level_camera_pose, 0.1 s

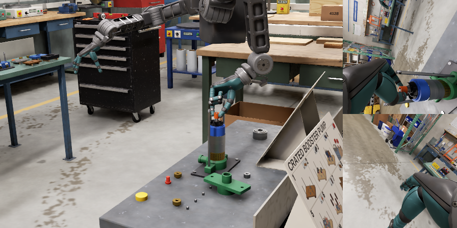R -413 455 2188, 0 100 0, -100 0 -4, 96, tips 15 -12 123, 21 106 124, 4 106 125, -13 107 122. L 140 463 1479, -34 79 -51, 84 1 -54, 5, tips 16 -31 124, 16 -57 125, 7 -45 63, -10 -43 55. Base. Camera 663, -1 30 95, 100 2 0
R397614797500600500400500496096t500500500i500500500m500500500r500500500 L535616620466579449584501446005t500500500i500500500m500500500r500500500 B500500500

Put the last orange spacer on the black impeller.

L535618620466579449584501446000t501489497i502511496r500501501
